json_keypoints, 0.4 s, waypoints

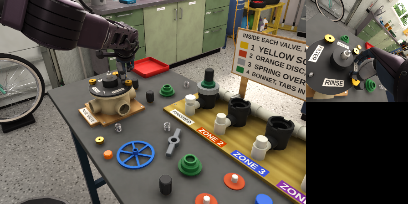R 484 -261 115, 0 0 -100, 63 78 0, 30, tips 16 22 104, 20 64 105, 5 64 105, -8 34 55, -18 32 50. Base. Camera -16 -810 471, 65 54 -53, 62 -78 -5
{"arm": {"points": [484.2, -260.8, 234.6, 468.5, -279.9, 114.6, 499.7, -241.4, 114.6], "thumb": [16.0, 21.8, 104.1], "index": [19.6, 63.8, 105.0], "middle": [4.8, 64.0, 104.8], "ring": [-8.3, 33.6, 55.5], "little": [-18.1, 32.5, 50.3]}, "base": [0.0, 0.0, 0.000]}

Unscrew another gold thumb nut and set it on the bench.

{"arm": {"points": [498.4, -282.1, 234.6, 480.1, -304.4, 114.6, 516.6, -259.3, 114.7], "thumb": [12.4, 12.6, 104.7], "index": [19.6, 63.6, 105.0], "middle": [4.9, 64.1, 104.7], "ring": [-8.4, 33.6, 55.5], "little": [-18.0, 32.4, 50.3]}, "base": [0.1, 0.0, 0.000]}
